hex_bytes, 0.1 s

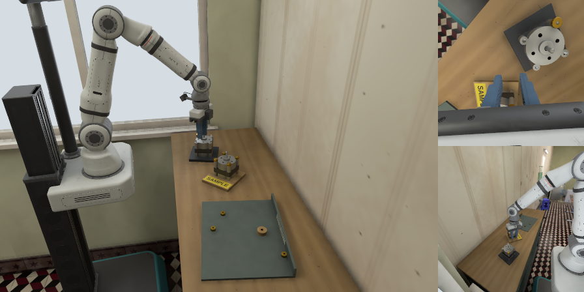R -73 588 1188, 0 100 1, 47 -1 88, 27. Camera 735, 0 48 88, 100 1 0

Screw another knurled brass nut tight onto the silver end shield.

7757438238057F9711C09
